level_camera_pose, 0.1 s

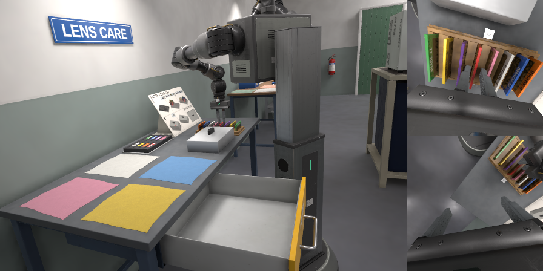R 237 163 1742, 0 100 0, -86 0 -52, 110. L 72 375 1595, 1 100 0, -92 1 40, 22. Base. Camera 1288, -3 28 96, 99 10 0
R559541685500600500414500448110 L518594649501600500408501540022 B500500500

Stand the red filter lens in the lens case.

L518599649501600500408501540022
